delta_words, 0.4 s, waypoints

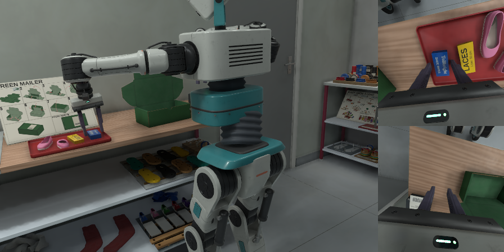R 59 221 1668, -3 100 4, -83 0 -56, 40. L -462 371 1288, 1 99 17, -87 9 -48, 64. Base. Camera 1253, -2 28 96, 100 6 0

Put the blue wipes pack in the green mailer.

R right 0 L down 9 tipaway 0 close 3 B500500500
